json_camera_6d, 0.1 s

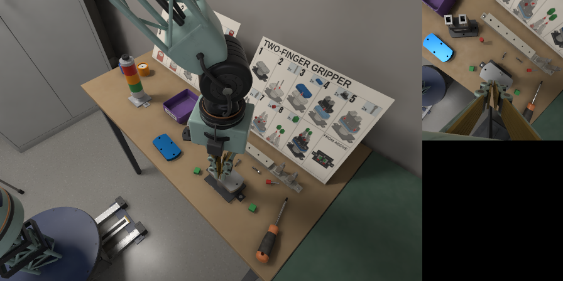R 27 86 661, 2 60 80, 96 21 -19, 4. Base. Camera 687, -1 -60 -80
{"arm": {"position": [0.027, 0.086, 0.661], "rotation": [0.284, -0.773, 0.568, 0.959, 0.215, -0.187], "gripper": 0.004}, "base": [0.000, 0.000, 0.000]}

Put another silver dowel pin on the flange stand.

{"arm": {"position": [0.028, 0.087, 0.664], "rotation": [0.284, -0.773, 0.568, 0.959, 0.215, -0.187], "gripper": 0.000}, "base": [0.000, 0.000, 0.000]}
